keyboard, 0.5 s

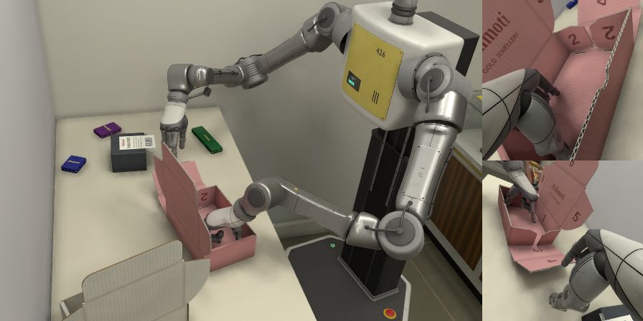R -134 928 1332, 9 98 -16, -28 -13 -95, 34, tips 13 16 134, 16 86 135, 7 47 80, -11 43 71. L 7 1024 1027, 0 100 -1, 99 0 -15, 75, tips 9 11 132, 16 -114 134, 7 -47 80, -11 -43 71. Base. Camera 1037, 4 58 81, 100 -7 0

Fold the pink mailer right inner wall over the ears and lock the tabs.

R> d2 f44 s5 k5 e2 l3 L> x4
